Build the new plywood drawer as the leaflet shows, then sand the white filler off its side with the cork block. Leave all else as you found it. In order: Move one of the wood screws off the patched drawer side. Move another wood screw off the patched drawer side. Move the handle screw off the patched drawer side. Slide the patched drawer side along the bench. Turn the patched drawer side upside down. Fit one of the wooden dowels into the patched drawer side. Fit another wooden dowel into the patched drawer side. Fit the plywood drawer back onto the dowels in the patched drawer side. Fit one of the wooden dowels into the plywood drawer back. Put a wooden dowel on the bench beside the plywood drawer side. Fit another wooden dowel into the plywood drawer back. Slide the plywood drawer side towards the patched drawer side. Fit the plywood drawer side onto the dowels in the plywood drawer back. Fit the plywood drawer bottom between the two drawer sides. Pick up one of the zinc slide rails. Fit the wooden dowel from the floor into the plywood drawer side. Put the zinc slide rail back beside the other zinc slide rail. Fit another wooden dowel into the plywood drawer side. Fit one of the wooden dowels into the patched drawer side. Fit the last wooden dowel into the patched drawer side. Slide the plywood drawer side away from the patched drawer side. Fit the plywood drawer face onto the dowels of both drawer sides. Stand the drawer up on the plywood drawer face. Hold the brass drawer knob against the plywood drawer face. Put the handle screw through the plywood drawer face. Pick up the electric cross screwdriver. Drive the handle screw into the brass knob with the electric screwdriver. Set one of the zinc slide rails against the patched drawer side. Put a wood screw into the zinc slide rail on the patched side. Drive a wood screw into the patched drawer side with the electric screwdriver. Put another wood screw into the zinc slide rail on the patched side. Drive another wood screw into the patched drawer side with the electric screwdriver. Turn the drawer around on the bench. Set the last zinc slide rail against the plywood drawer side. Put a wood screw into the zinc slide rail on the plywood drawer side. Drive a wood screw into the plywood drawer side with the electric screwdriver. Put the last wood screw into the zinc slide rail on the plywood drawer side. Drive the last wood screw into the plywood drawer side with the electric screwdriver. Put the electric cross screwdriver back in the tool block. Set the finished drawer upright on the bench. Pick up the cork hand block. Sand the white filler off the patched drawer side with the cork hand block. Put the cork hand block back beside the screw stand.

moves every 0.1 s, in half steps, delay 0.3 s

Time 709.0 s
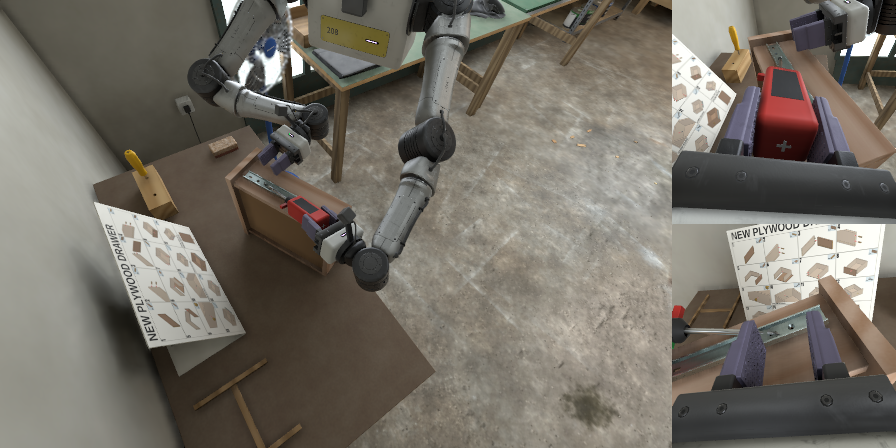C558 R462651389434520427426504568040e417637452 L493645347433509574573526563042e558624386

hold
hold
L500500500
L498500501
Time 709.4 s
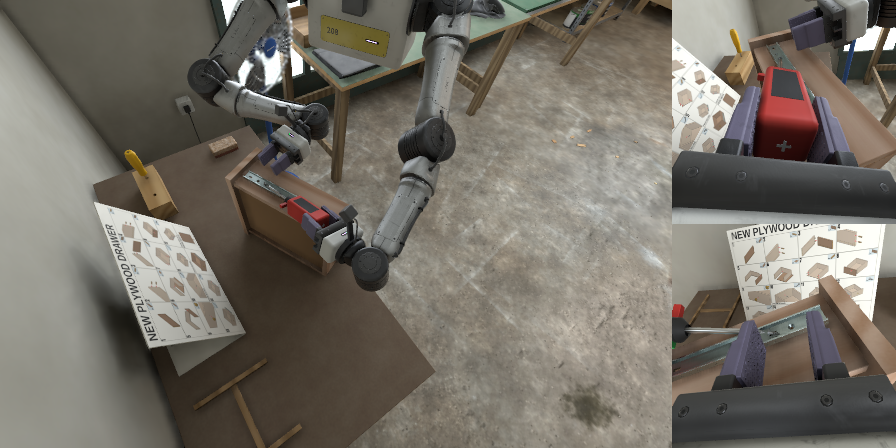C558 R462651389434520427426504568040e417637452 L493645347433509574573528562042e558624386

L497500502
L497500502
L497500502
L497500502
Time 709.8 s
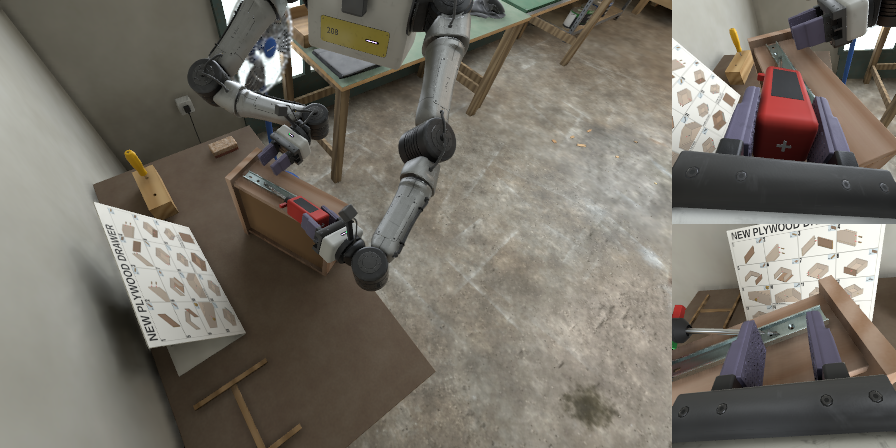C558 R462651389434520427426504568040e417637452 L493645348433510574573528562042e558624386

hold
hold
L500498500
hold
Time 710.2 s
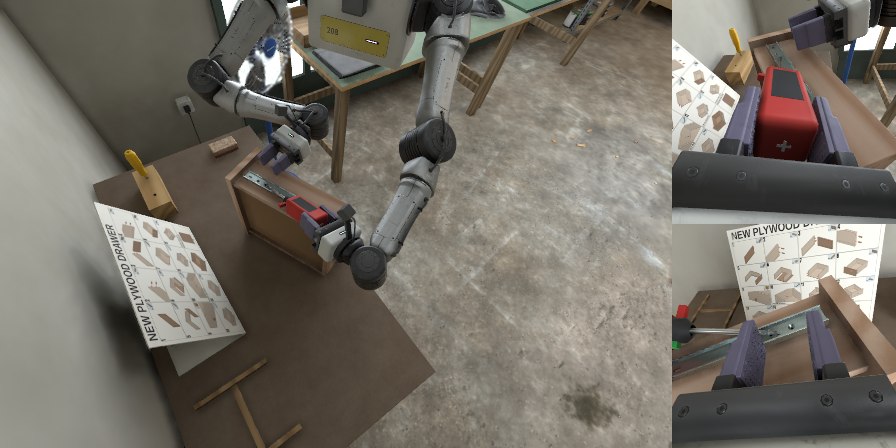C558 R462651389434520427426504568040e417637452 L492646348433510574573528562042e559625386

hold
hold
hold
hold
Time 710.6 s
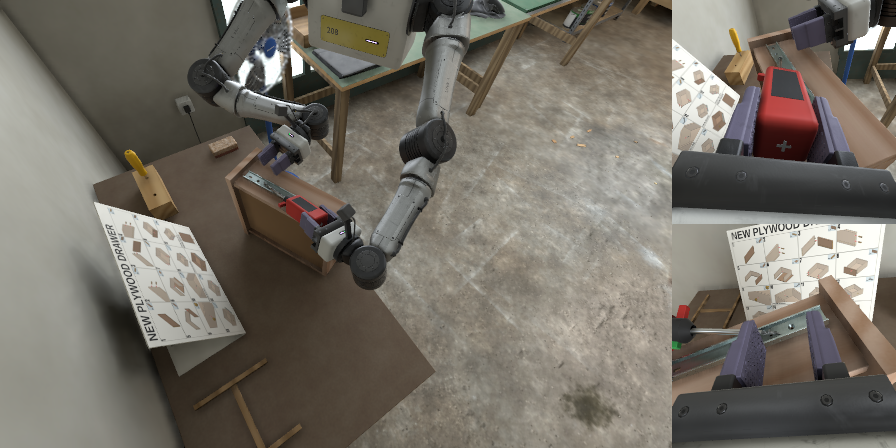C558 R462651389434520427426504568040e417637452 L492646348433510574573528562042e559625386

L500496500
hold
L500496500
hold
hold
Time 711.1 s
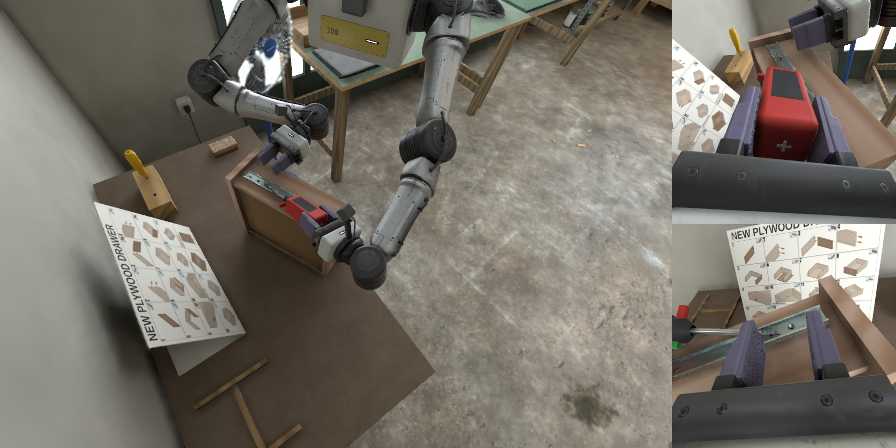C558 R462651389434520427426504568040e417637452 L492645348433510574573528562042e559625386

L500494500499500498500
L498488501496500498500
L497484502494500495500
L495480504492500493500
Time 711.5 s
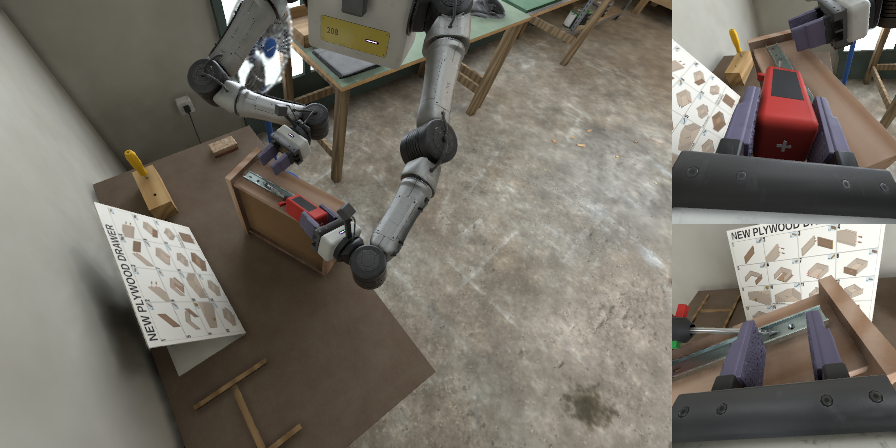C558 R462651389434520427426504568040e417637452 L492645349433510574573528562042e560626386

L495476506491500492500
L493472508490500490500e527482490
L492470509489500488500
L492468509488500487500
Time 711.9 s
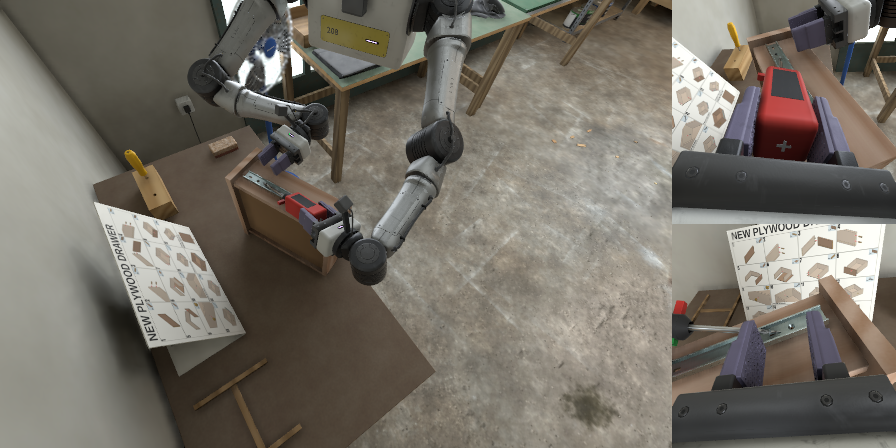C558 R462651389434520427426504568040e417637452 L492642349434516573574528561042e564625385

L488466511485500486500
L485464513485500486500
L485464513484500485500
L485464513484500485500
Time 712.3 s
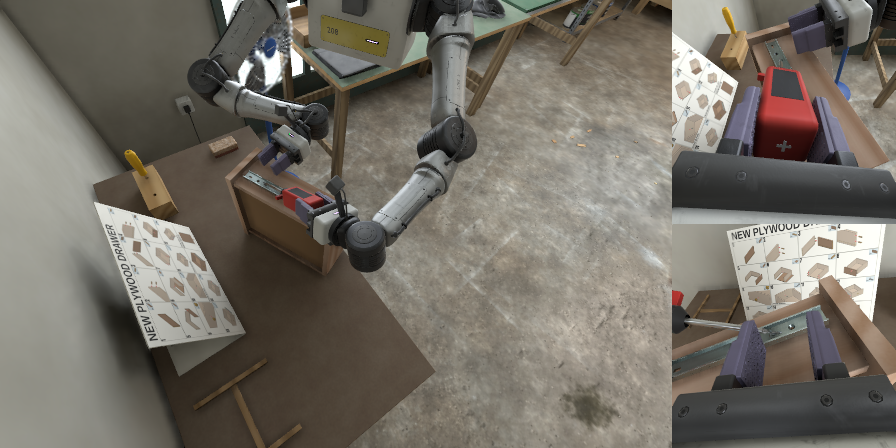C558 R462651388434520427426504568040e417637452 L490636351436529571577526558042e569621383

L485466516487500485500
L485470516488500487500
L486474515488500487500
L487478512489500488500
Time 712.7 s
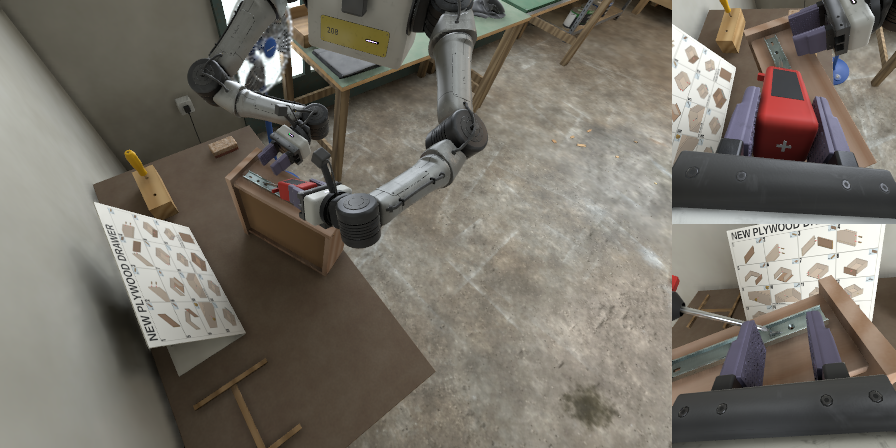C558 R462651389434520427426504568040e417637452 L487629354440545567580524555042e572615381

L488482511491500492500
L490486507494500495500
L495490504496500498500
L498496501
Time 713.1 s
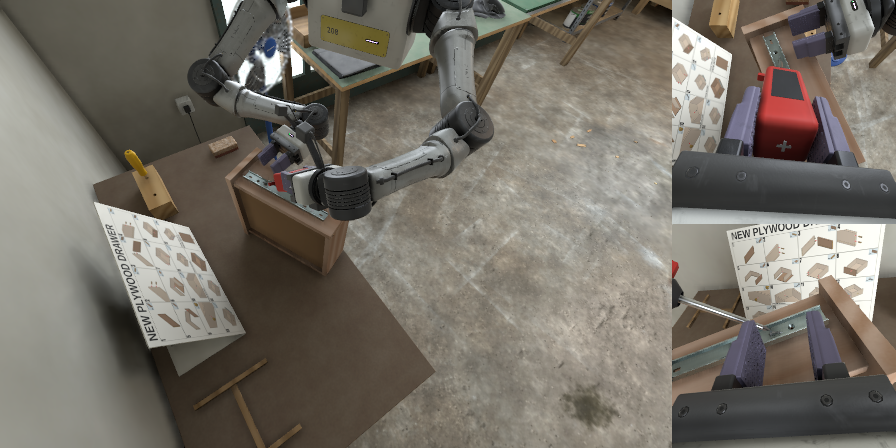C558 R462651388434520427426504568040e417637452 L484624358446557562582521553042e571609380

hold
hold
L495490506495500494500
L488480514489500488500
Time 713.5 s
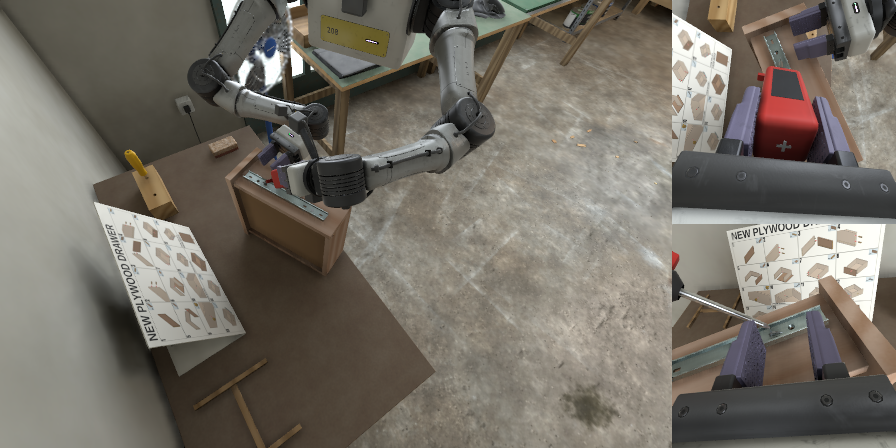C558 R462651388434520427426504568040e417637452 L482622359447560560583520552042e571608380

L481470521485500486500
L476470525483500483500
L472470530480500480500e478446497
L469472535478500477500e473446500
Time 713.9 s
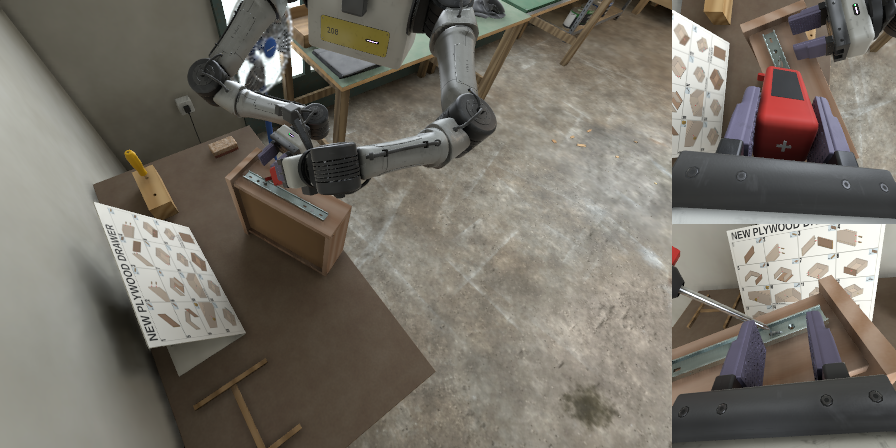C558 R462651389434520427426504568040e417637452 L481620360450565557584519552042e570605379

L467474536475500476500e465450503
L464478539475500476500e458452506
L464482539475500476500e454450509
L467488539475500476500
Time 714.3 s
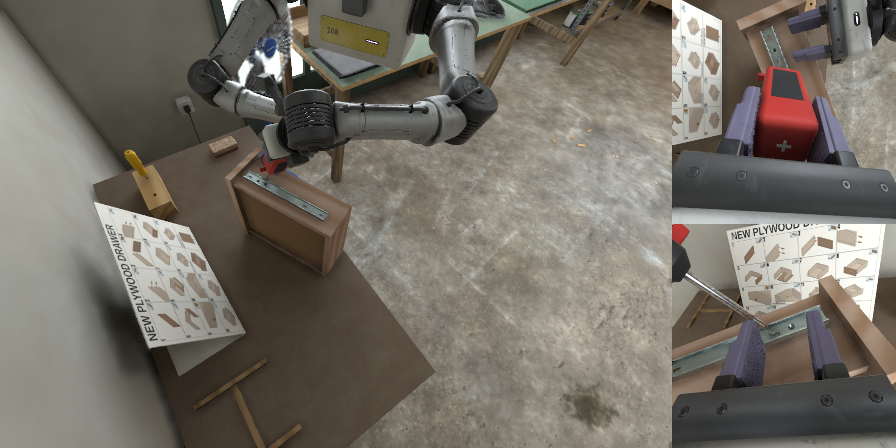C558 R462651388434520427426504568040e417637452 L475614368463582544586512549042e566595379

L466490538477500479500
L470498534481500481500
L474500529485500483500
L479500523488500487500
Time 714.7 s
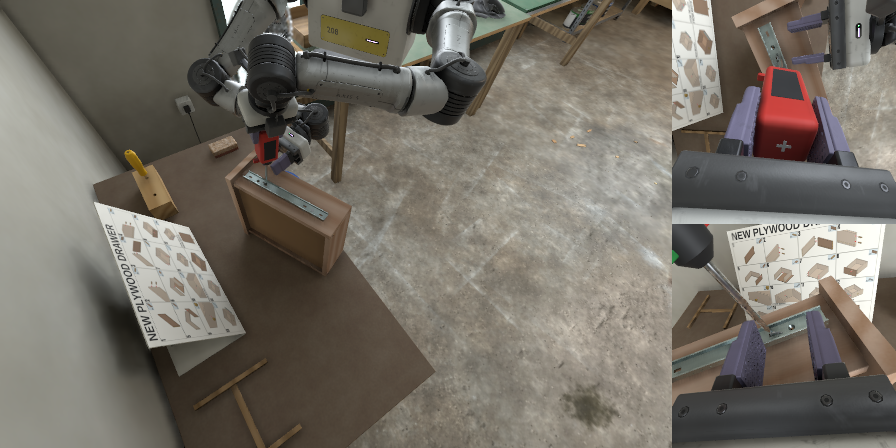C558 R462651388434520427426504568040e417637452 L467611376479594527588506547042e556585381

L488500511492500493500
L497498502
hold
L500498500500500500500
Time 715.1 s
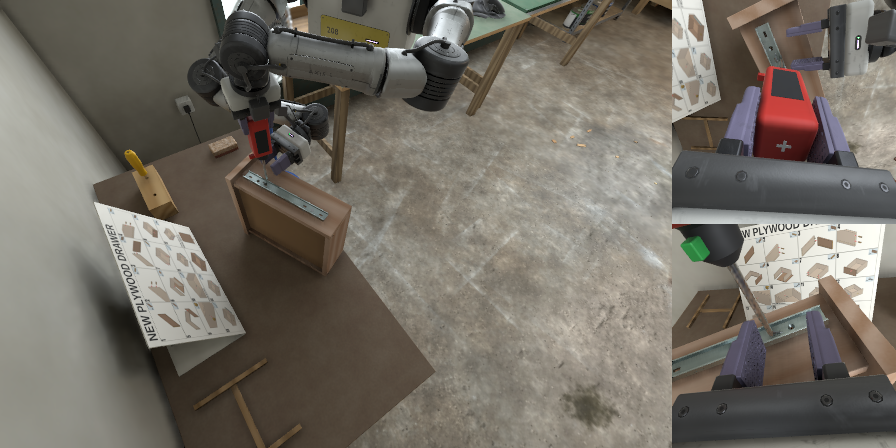C558 R462651389434520427426504568040e417637452 L462611382490598517588501547042e547580384

hold
L498500501
L496502501
L497506500
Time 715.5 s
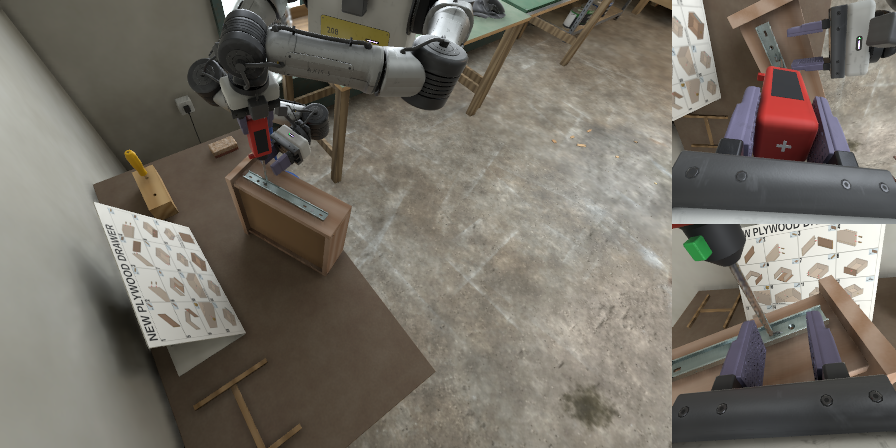C558 R462651389434520427426504568040e417637452 L462612382490598517588501547042e546580384

L499506498
L499502496
L498498494
L496496495
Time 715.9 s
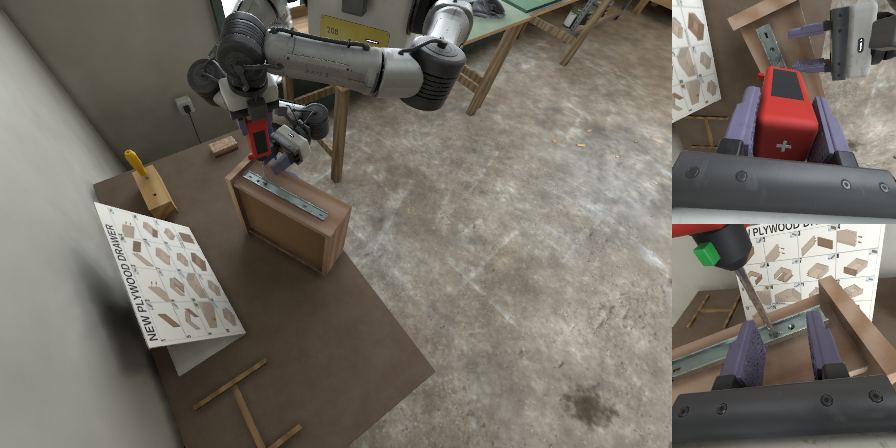C558 R462651389434520427426504568040e417637452 L461613382490598517588501547042e546580384

L496498495
L496498495
L496498495
hold
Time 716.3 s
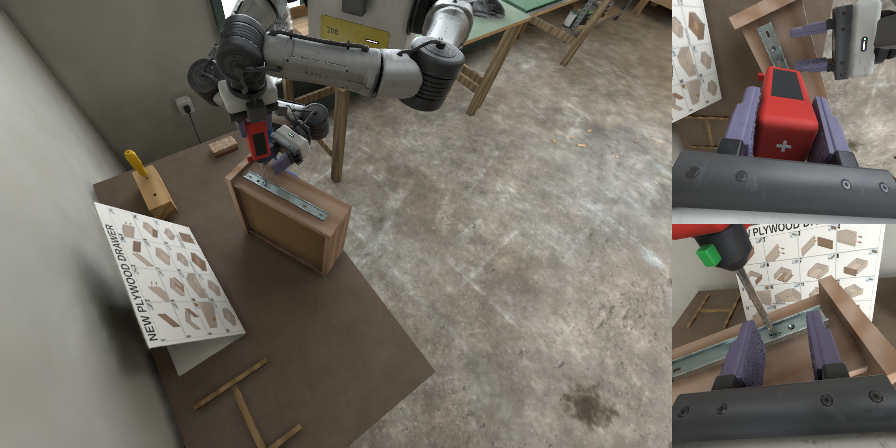C558 R462651389434520427426504568040e417637452 L461613381490598517588501547042e545580384

L496498498
hold
hold
hold
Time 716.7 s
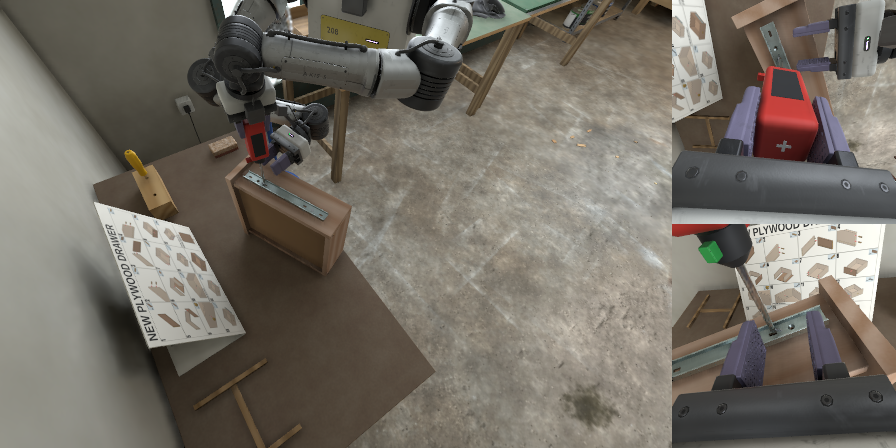C558 R462651389434520427426504568040e417637452 L460613381490598517588501547042e545580385

L500490500
L502484499
L502486493
L503494490
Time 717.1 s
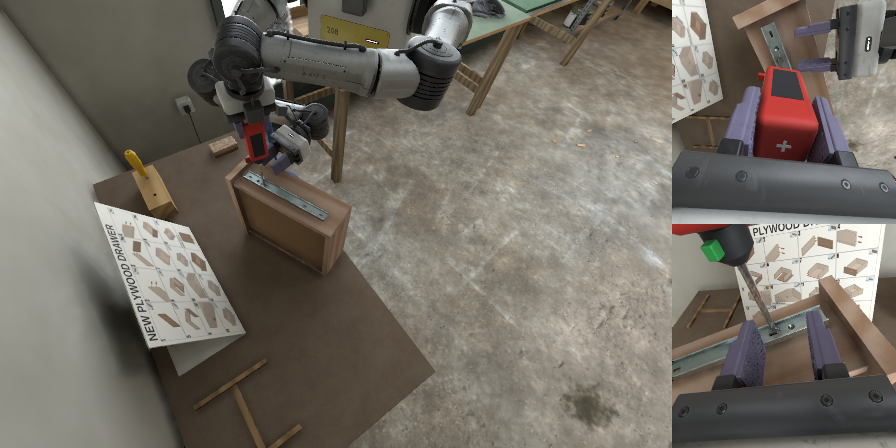C558 R462651389434520427426504568040e417637452 L460613380490598517588501547042e544580385

L503500490
L501504492
L501506494
L499506498
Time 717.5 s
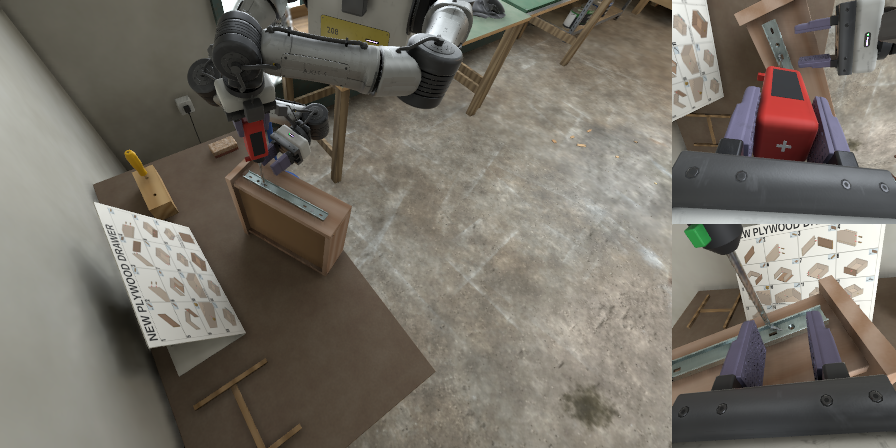C558 R462651388434520427426504568040e417637452 L460611379490598517588501547042e544580385

L496504501
L494500502
L495498504
L498496504
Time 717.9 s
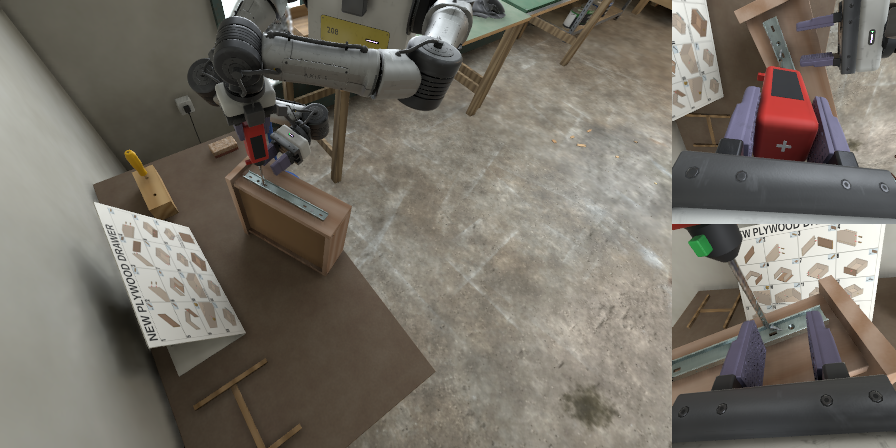C558 R462651389434520427426504568040e417637452 L460612378490598517588501547042e544580385

L498496504
L496496505
L496498505
L498498504
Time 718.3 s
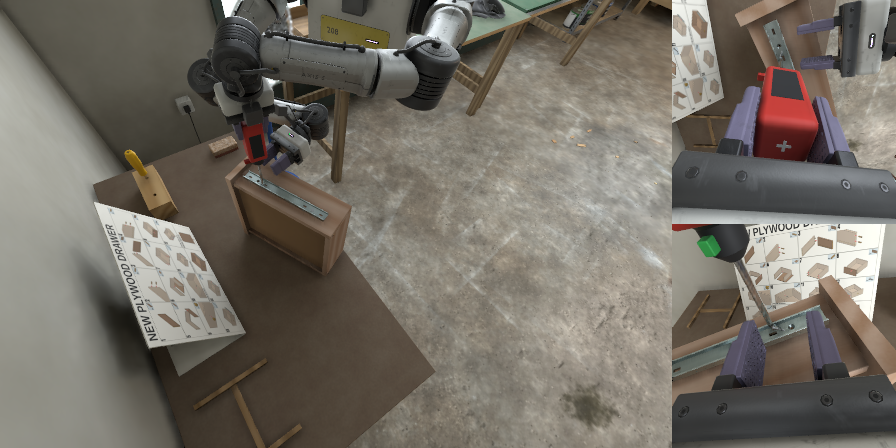C558 R462651389434520427426504568040e417637452 L460613379490598517588501547042e544581385

hold
L498498501
hold
hold
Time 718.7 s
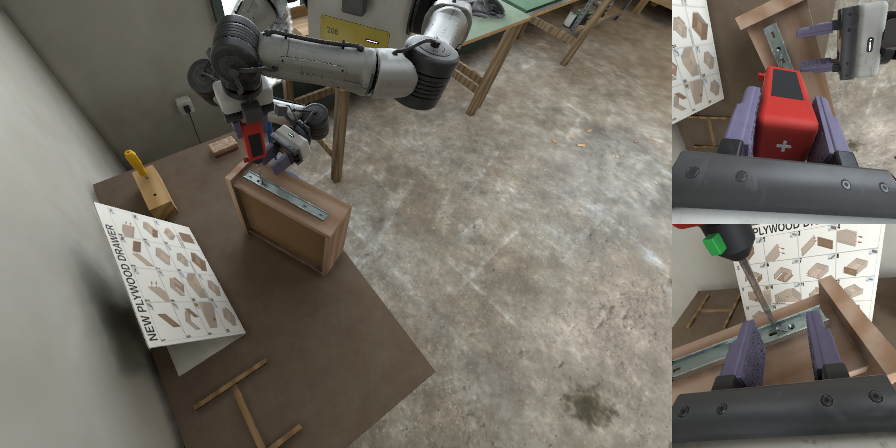C558 R462651389434520427426504568040e417637452 L459613380490598517588501547042e543580385

hold
L502492499
L502486499
L497486502
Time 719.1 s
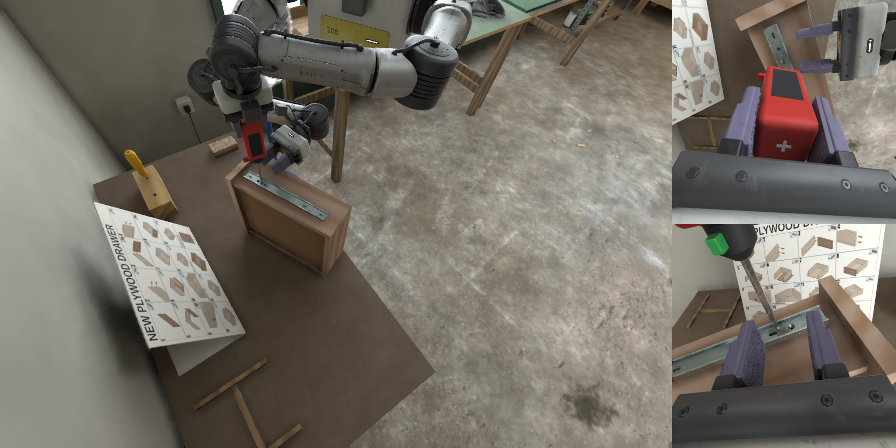C558 R462651389434520427426504568040e417637452 L459613380490598517588501547042e543581385

L490494507
L488500511
L490504510
L495508506
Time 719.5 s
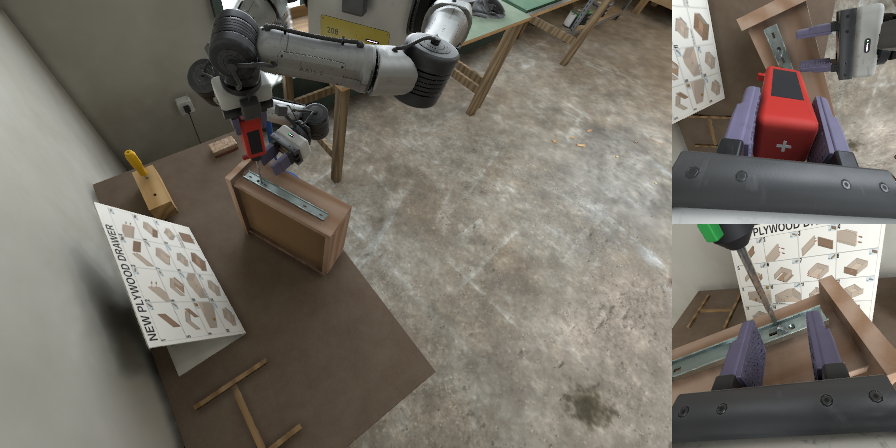C558 R462651388434520427426504568040e417637452 L458611381490598517588501547042e543580385

L498510501
L501506502
L504500502
L504498502
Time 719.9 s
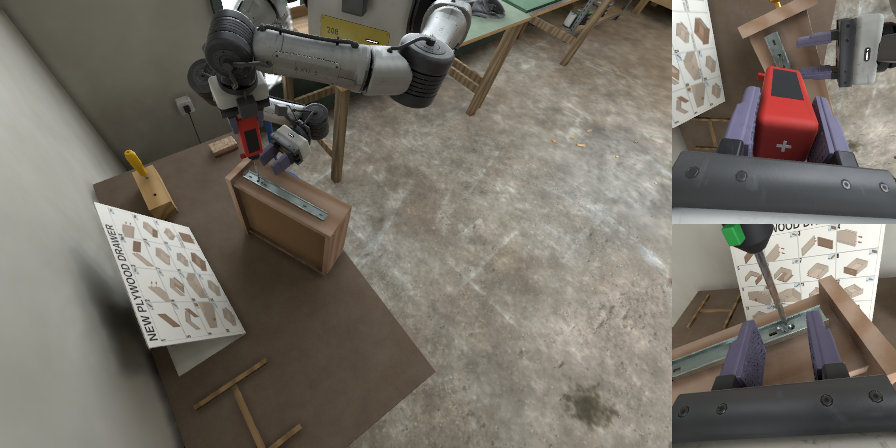C558 R462651388434520427426504568040e417637452 L457612383490598517588501547042e541580386

L504498502
L504498502
L506498501
hold
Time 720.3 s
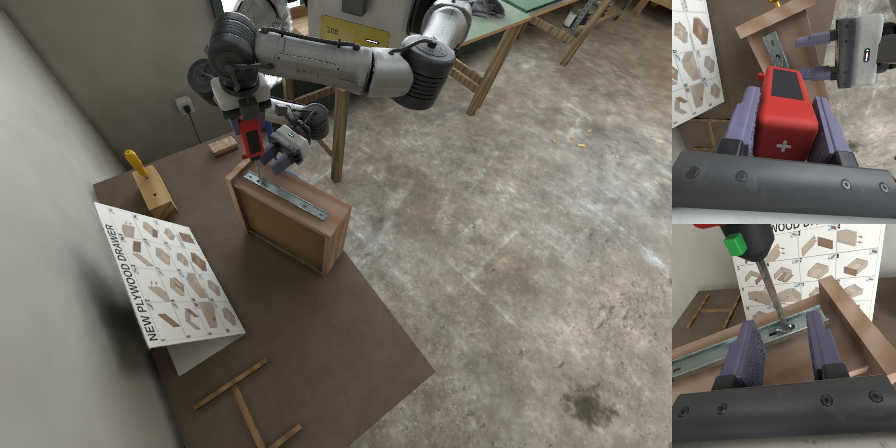C558 R462651388434520427426504568040e417637452 L457613383490598517588501547042e542581386

L504498499
L504496499
L504496499e504492499
Le503492500
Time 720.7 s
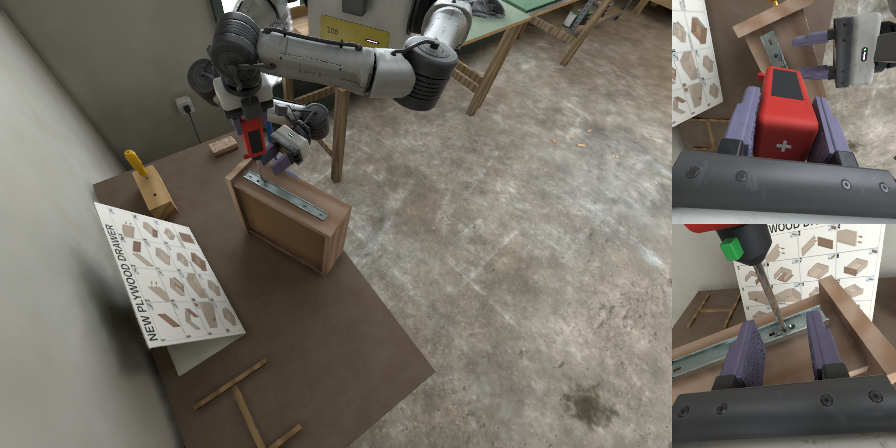C558 R462651388434520427426504568040e417637452 L458613383490598517588501547042e543581385

hold
hold
L500494500
L502488499
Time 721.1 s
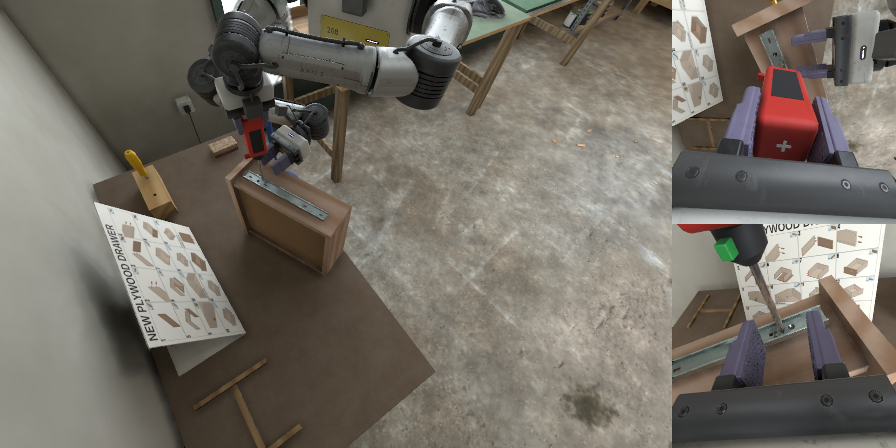C558 R462651388434520427426504568040e417637452 L459613383490598517588501547042e544580385

L504488499
L507492500
L507496500
L507500500
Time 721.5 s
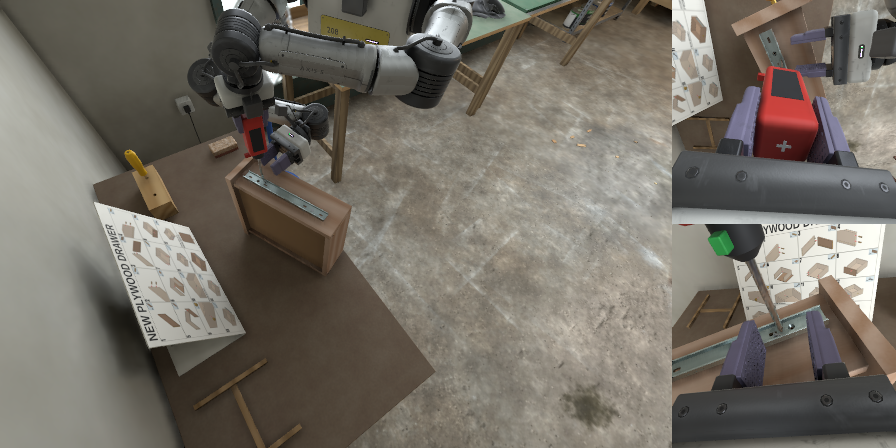C558 R462651389434520427426504568040e417637452 L459612383490598517588501547042e544580385

L504502499
L502504499
L500506500
L500506500
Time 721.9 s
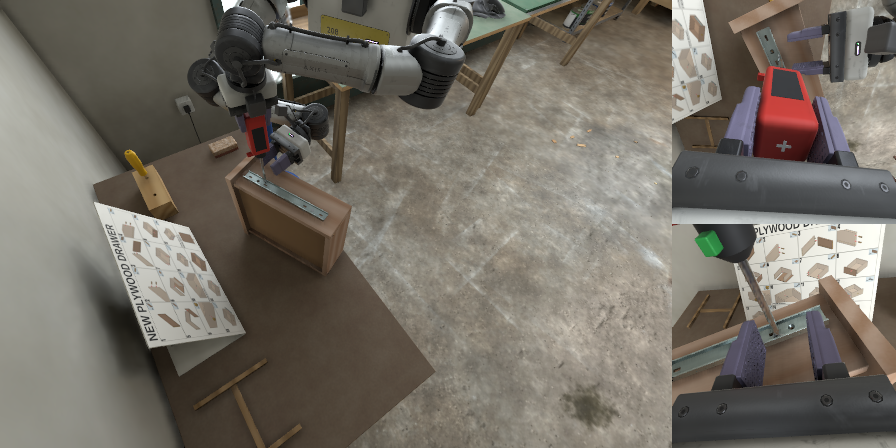C558 R462651388434520427426504568040e417637452 L461611383490598517588501547042e545579385

L499504498
hold
L499504498
hold
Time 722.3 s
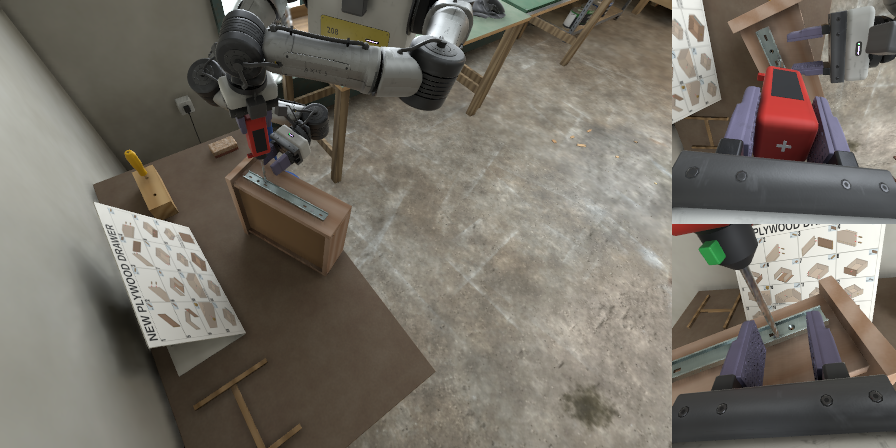C558 R462651388434520427426504568040e417637452 L461612383490598517588501547042e546580384

L499502498
hold
L499498498
L498498497
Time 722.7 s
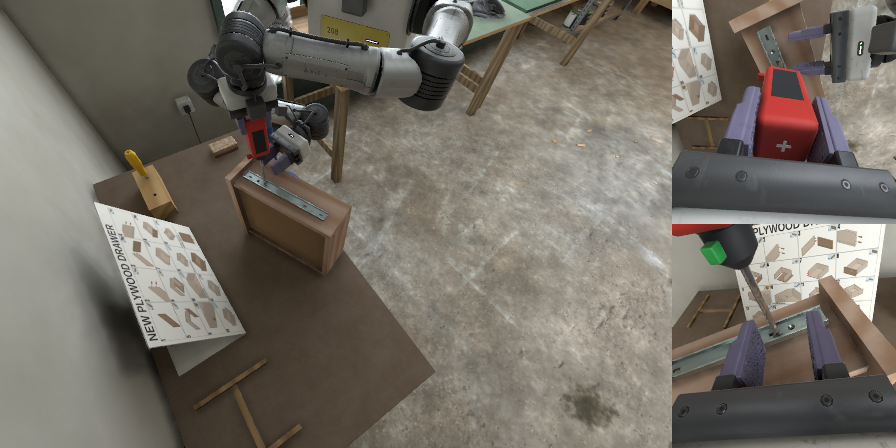C558 R462651388434520427426504568040e417637452 L461613383490598517588501547042e545580384

hold
L499496498
L499496498
hold
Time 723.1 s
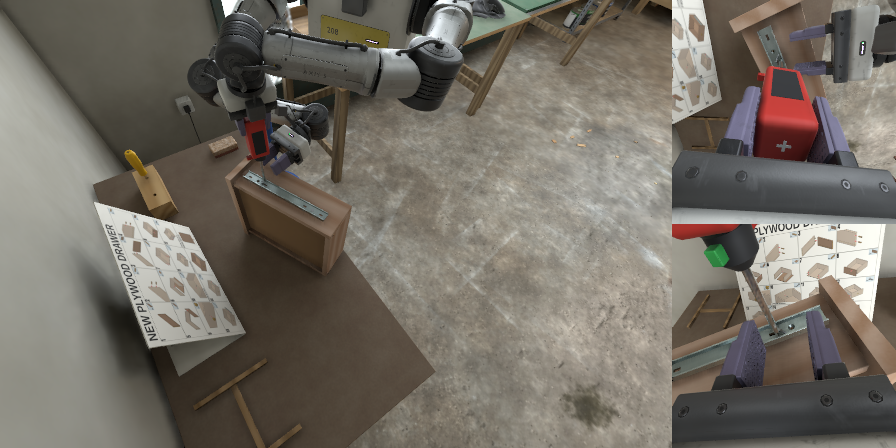C558 R462651389434520427426504568040e417637452 L460613382490598517588501547042e545581384

L499498498
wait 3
L497498500
hold
L497498500
L498498497
hold
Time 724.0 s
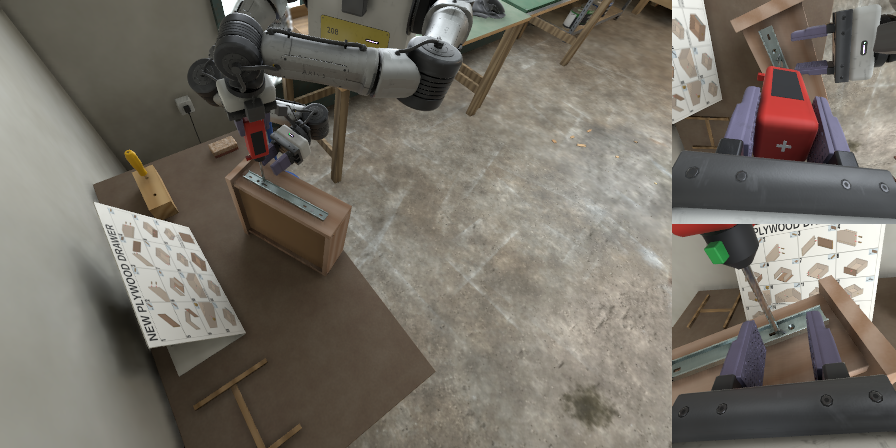C558 R462651389434520427426504568040e417637452 L460613382490598517588501547042e544580385

L499498498
L497498500
hold
L497498500
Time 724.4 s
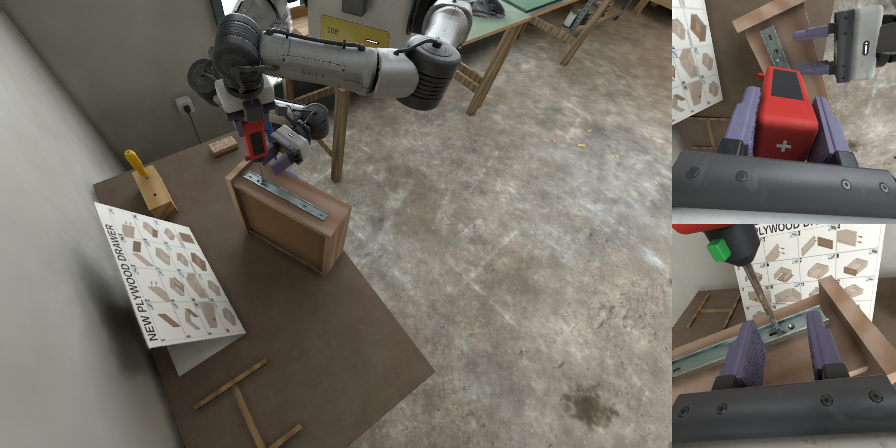C558 R462651389434520427426504568040e417637452 L459613382490598517588501547042e544580385

L499498498
L498498497
hold
L497498500
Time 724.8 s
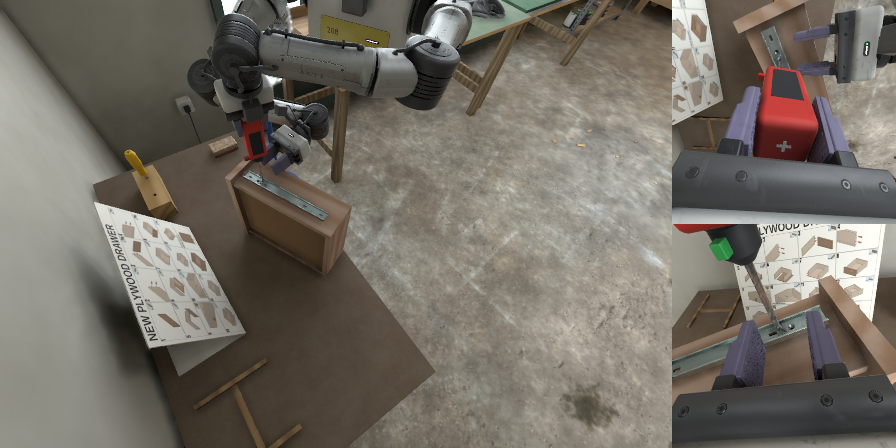C558 R462651389434520427426504568040e417637452 L459613382490598517588501547042e543580385

hold
hold
L499496498
hold
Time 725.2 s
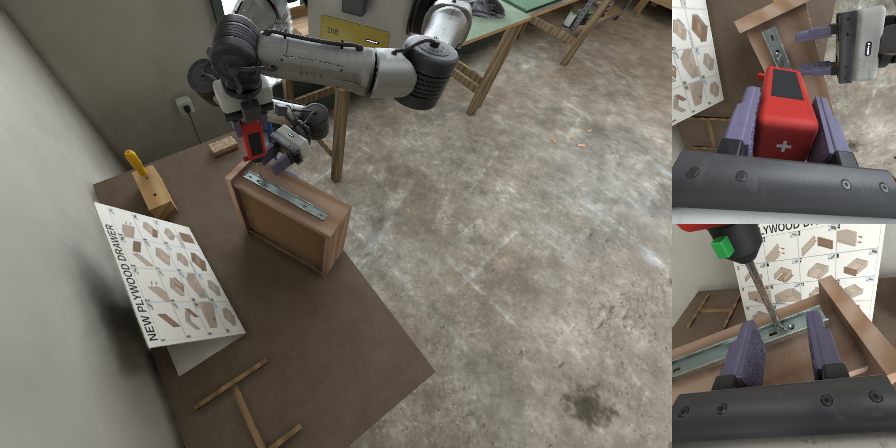C558 R462651388434520427426504568040e417637452 L459613381490598517588501547042e543581385

L497498500
hold
hold
hold
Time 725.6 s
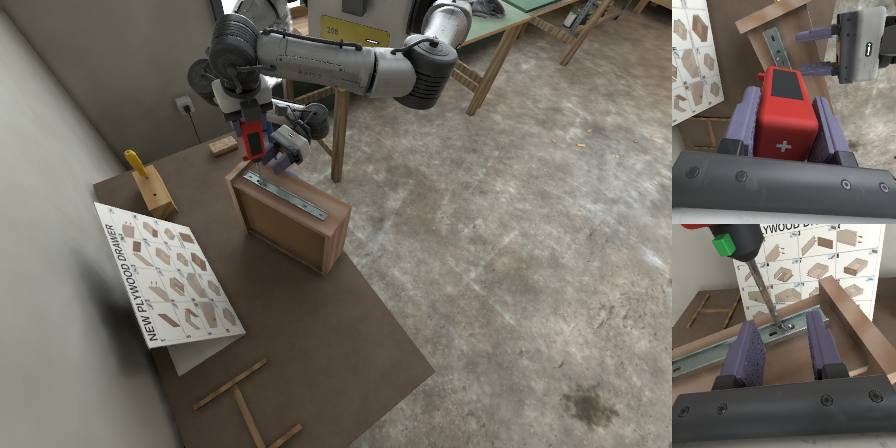C558 R462651389434520427426504568040e417637452 L458613381490598517588501547042e543580385

hold
hold
L497496500
hold
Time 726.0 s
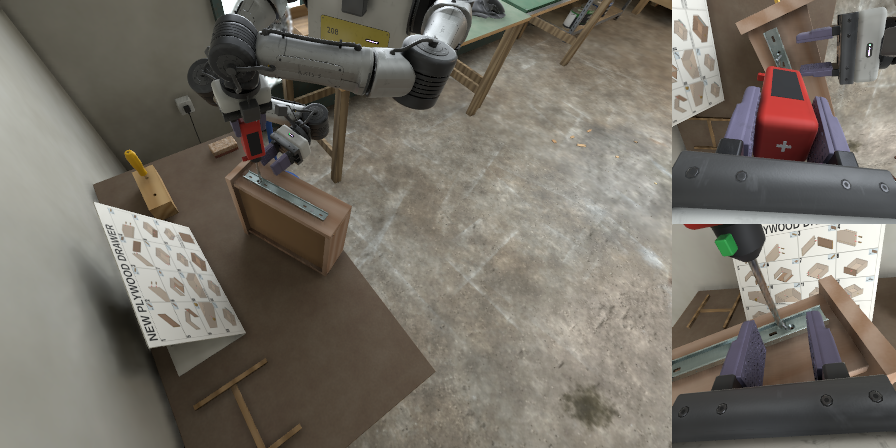C558 R462651389434520427426504568040e417637452 L458613381490598517588501547042e542581385

hold
L499498498
L497498500
hold
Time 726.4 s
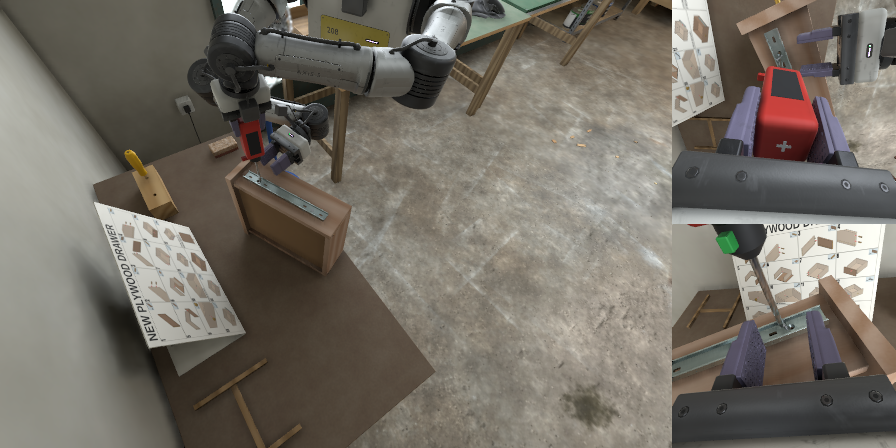C558 R462651389434520427426504568040e417637452 L458613381490598517588501547042e542580386

hold
hold
hold
L497498500
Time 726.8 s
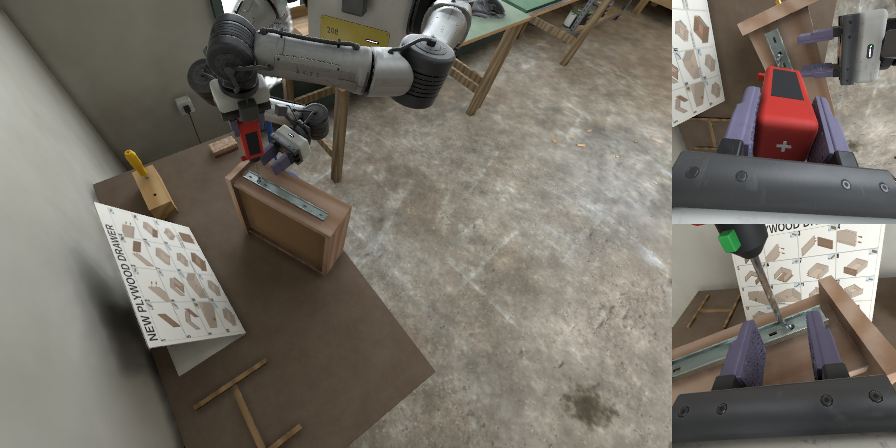C558 R462651389434520427426504568040e417637452 L457613381490598517588501547042e542580386

hold
hold
hold
L498498501
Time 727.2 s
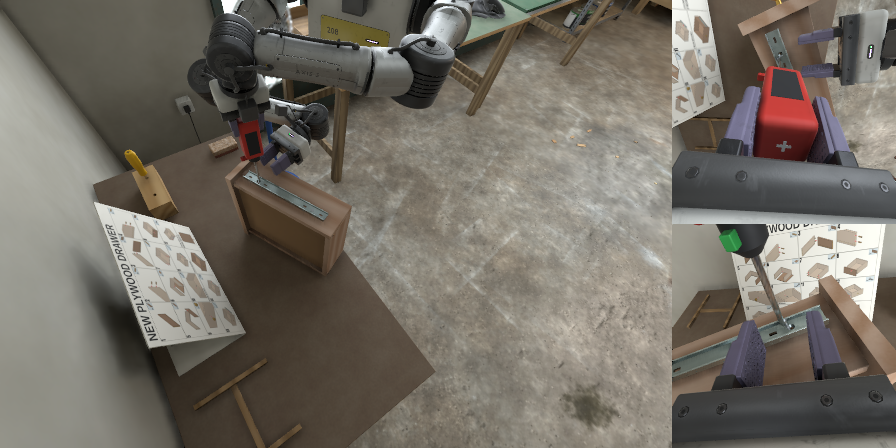C558 R462651389434520427426504568040e417637452 L457613381490598517588501547042e541580386

hold
hold
hold
L500486500
L503474498
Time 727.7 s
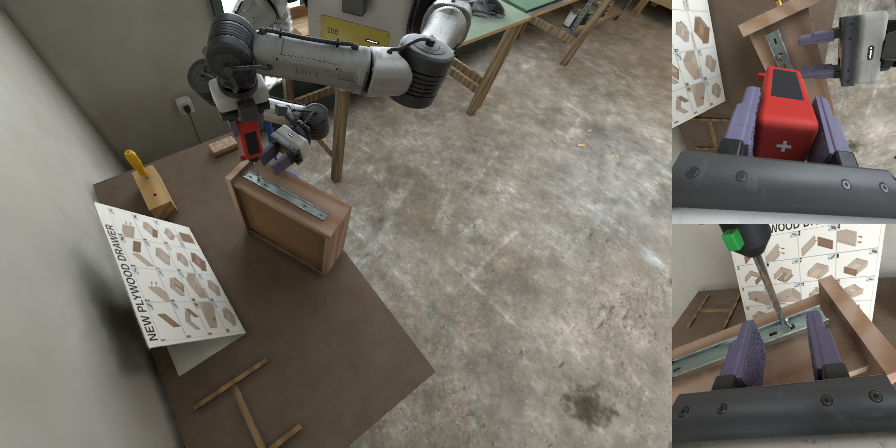C558 R462651389434520427426504568040e417637452 L457613382490598517588501547042e541580386

L516466488
R500498500 L536470478
R502486499 L558482467e553488484
R500476497503500498476e499498498 L572494457
R498478494518498487500e495500504 L581498451
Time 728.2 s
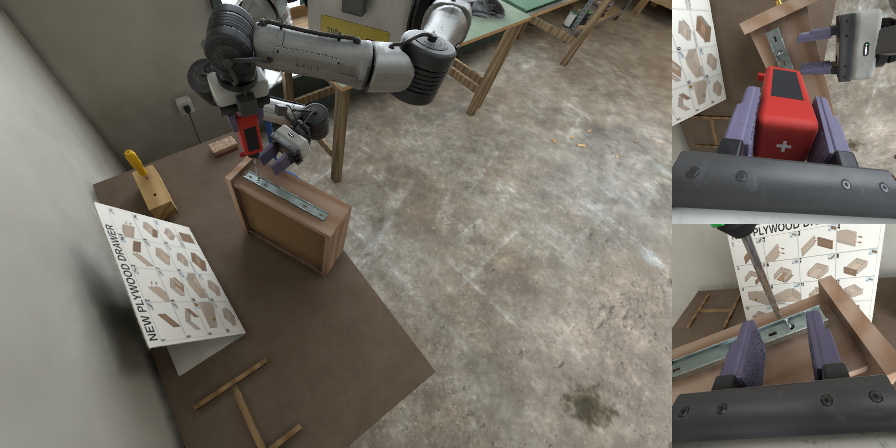C558 R462651389434520427426504568040e417637452 L457609381490598517588501547042e542578386

R495490494537496476500 L582498452
R492500493548494467500 L580498454
R491504492554494463500 L580498454
R494506492556494461500 L580498454
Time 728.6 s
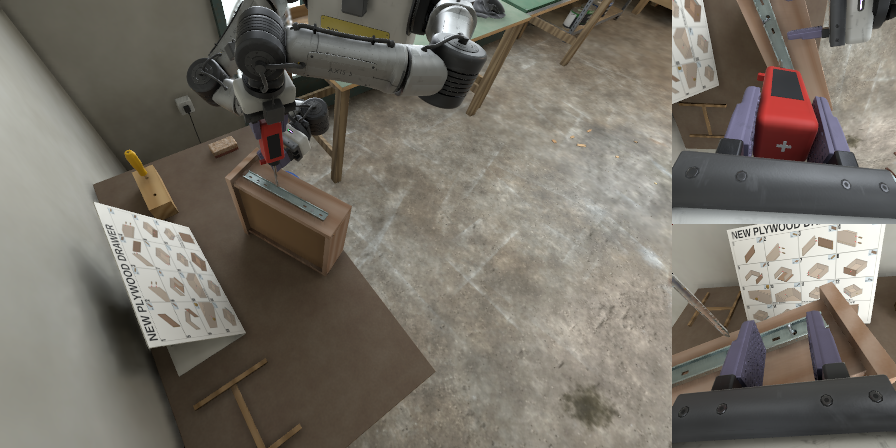C558 R462647388436526428426503567036e416636452 L473607372490598517588501547042e555577382

R495506494556492459500 L578498455
R496506495556492459500e492472489 L564500463e549498499
R495504496558494460500e481444481 L544500472
R494500495556494461500e480434480 L521498485
